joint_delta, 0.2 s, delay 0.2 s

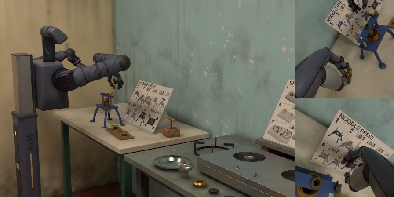R joints 105 13 -90 107 69 -99 104, 490 22 1006, 0 0 -100, 98 -22 0, 17, tips 3 43 116, 24 75 126, 6 75 125, -10 40 66, -22 39 59. L joints 84 86 -63 132 95 -70 15, 403 275 1018, 0 0 -100, -83 55 0, 7, tips 14 -33 125, 25 -54 126, 7 -55 125, -10 -43 56, -22 -42 51. Torso joints 618. Base. Camera -837 -2491 1482, 52 83 -19, 85 -53 -1

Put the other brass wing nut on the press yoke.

R537558528441526517374525t511475508i500500500m500500500r500500500l500500500 L560316506508376358805493t503488496i497507497m499505498r500500500l500500500 T501 B500500501
